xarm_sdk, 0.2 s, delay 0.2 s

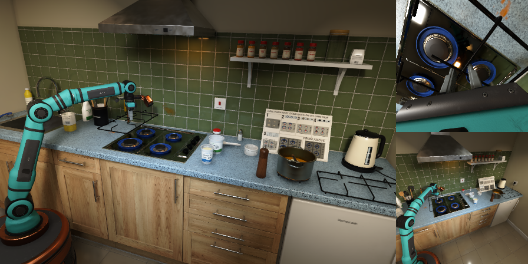R 776 -205 156, 0 0 -100, 44 90 0, 28. Base. Camera -335 -1601 720, 76 55 -36, 59 -80 3
arm.set_servo_cartesian([775.7, -204.5, 156.2, -180.0, 0.0, 153.7])
arm.set_gripper_position(213)
base.move(0.0, 0.0, 0.0)

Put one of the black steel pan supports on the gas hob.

arm.set_servo_cartesian([810.6, -239.4, 97.7, -179.8, -0.1, 153.6])
arm.set_gripper_position(2)
base.move(0.0, 0.2, 0.0)
